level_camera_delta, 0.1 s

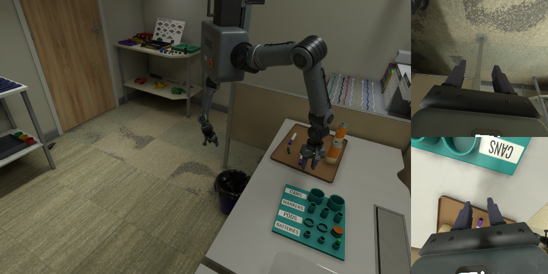R 531 756 907, 8 99 6, -100 8 3, 36. L 116 1141 1624, 32 87 39, -77 0 63, 60. Base. Camera 1581, 2 56 83, 100 -4 0

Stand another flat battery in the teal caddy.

R500500555517503501500 L500500500 B500500500
